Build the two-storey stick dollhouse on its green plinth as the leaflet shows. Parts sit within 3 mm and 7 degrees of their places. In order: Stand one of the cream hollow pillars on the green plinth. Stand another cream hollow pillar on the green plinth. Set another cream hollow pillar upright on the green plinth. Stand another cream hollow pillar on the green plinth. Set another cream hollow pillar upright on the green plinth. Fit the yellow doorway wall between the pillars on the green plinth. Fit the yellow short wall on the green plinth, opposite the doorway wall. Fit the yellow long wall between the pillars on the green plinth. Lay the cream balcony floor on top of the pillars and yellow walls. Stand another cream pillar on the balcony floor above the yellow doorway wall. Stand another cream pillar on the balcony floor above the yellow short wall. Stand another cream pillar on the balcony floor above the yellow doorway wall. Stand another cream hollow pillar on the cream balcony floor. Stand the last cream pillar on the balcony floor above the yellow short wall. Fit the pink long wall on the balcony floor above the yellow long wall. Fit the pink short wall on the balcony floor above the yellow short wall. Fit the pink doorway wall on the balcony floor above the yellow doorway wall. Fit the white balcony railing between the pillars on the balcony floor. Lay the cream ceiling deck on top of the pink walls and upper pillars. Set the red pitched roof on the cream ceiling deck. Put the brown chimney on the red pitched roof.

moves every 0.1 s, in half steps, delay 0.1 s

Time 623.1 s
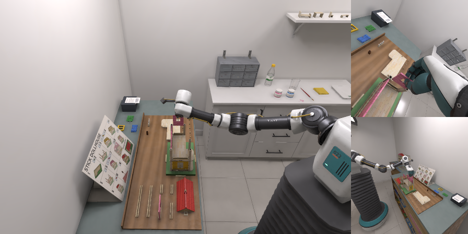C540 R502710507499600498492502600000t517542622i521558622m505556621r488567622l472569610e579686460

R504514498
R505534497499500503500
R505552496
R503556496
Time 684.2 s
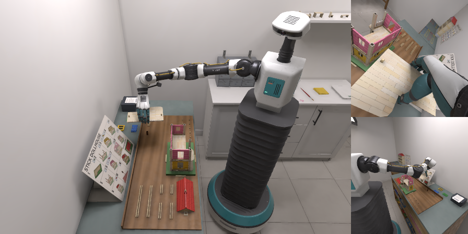C540 R454718516499600500508500400091t515495625i521600625m504600625r488599621l472596606e525670567

R481476460499528503500
R488482470498520501500
R497488484500510500500
hold
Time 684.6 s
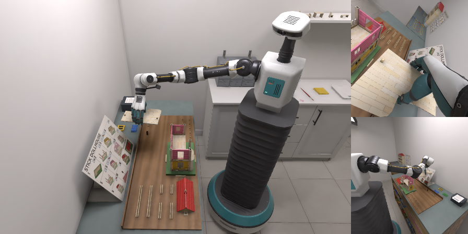C540 R449714508499600500488499401091t515495625i521600625m504600625r488599621l472596606e524674562

hold
hold
hold
hold
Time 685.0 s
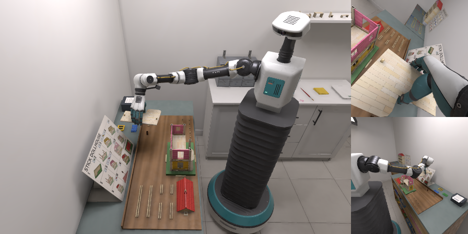C540 R449714507499600500486500401091t515495625i521600625m504600625r488599621l472596606e524674561

R505496502
hold
R505496502
hold
hold
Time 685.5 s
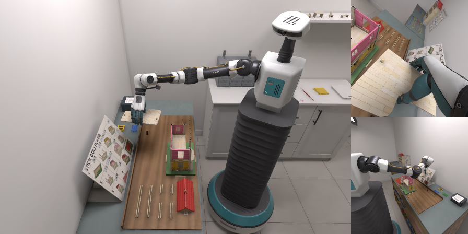C540 R449714508499600500487500401091t515495625i521600625m504600625r488599621l472596606e524674561

hold
Rt500520502m499496500r500495501 B502507496
B507520489
R510494498 B512534482
R515490491 B516546476
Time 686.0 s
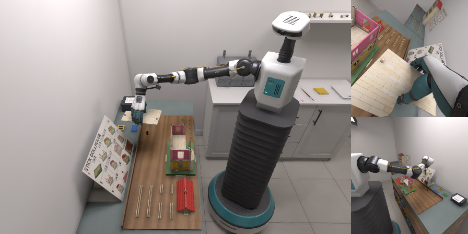C540 R451715509499600499484499401091t515494625i521600625m503600625r488599622l472596606e531674559

B518553472
B519557469
B519556469
R499502507 B518552471
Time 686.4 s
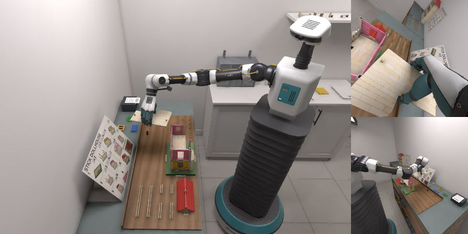C540 R467713504498600500478500403091t515494624i521600625m503600625r488599622l472596606e546673553

R496502506 B516544476
B512533482
B506519489
hold
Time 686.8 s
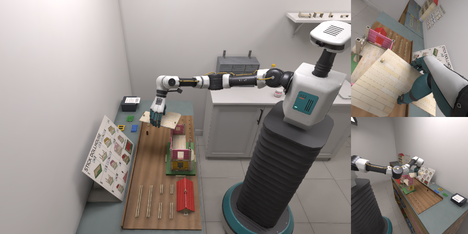C540 R478714501498600500470500405091t515494624i521600625m503600625r488599622l472596606e561674542

hold
hold
hold
hold
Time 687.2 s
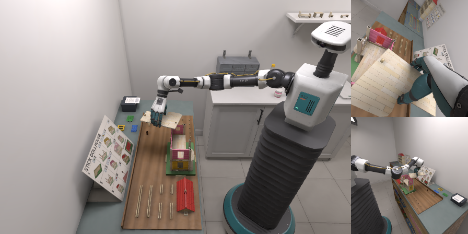C540 R478715504499600500469499405091t515494624i521600625m503600625r488599622l472596606e562674542

Ri501486503m500496501r500496501
hold
hold
hold
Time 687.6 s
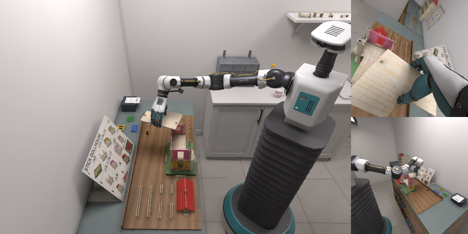C540 R479714502499600500470500405091t515494624i522600626m503600626r488599622l472596606e562674542

R504496498500504500500
R505492491500508500500
R507488486500512500500
R508488483500518500500
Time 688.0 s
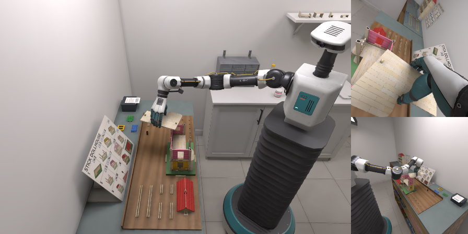C540 R479714501499600500467500406091t515494624i522600626m503600626r488599622l472596606e563674543

R506488480500522500500
R503488479498524501500
R503488479498524501500
R506488480500524500500
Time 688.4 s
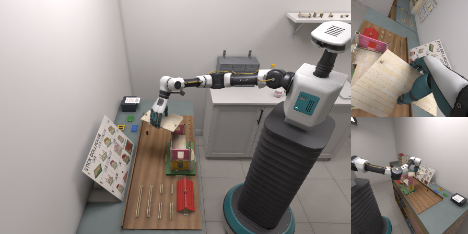C540 R479712497499600500452499412091t515494624i522600626m503600626r488599622l472596606e564673547

R508488479500522500500
R509488481500522500500
R510492480498522501500
R511492481498522501500
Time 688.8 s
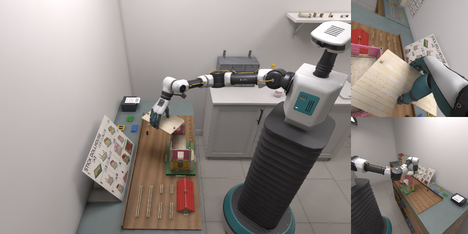C540 R480710493499600500438500422091t515494624i522600626m503600626r488599622l472596606e566672549

R511492481500522500500
R513494481500524500500i499486502m501496500r500497500
R515496480500524500500
R516496482500522500500
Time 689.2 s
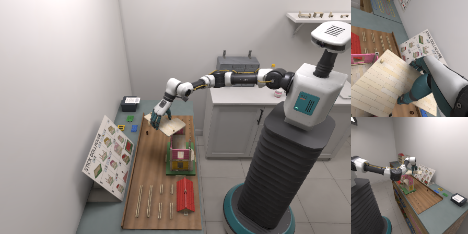C540 R482710489499600500427499432091t515494624i522600626m504600626r488599622l472596606e566673550

R518496483498522501500
R521500484500524500500
R522500485500524500500
R524502484499526498500
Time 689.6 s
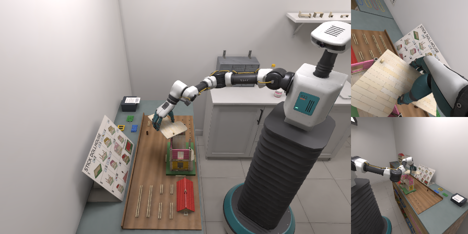C540 R485710486499600499416499445091t515494624i521600626m504600626r488599622l472596606e567675551

R528506485499528498500
R531510486500528500500
R534514488500528500500
R537516489500530500500
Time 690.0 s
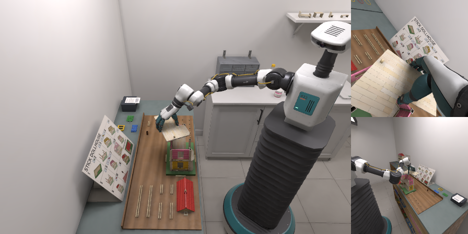C540 R490712483499600499407499463091t515494624i521600626m504600626r488599622l472596606e569680549

R544520490500534500500
R547524491498534501500
R543524493498530501500
R536522496500524500500t501521502m499496500r500496501
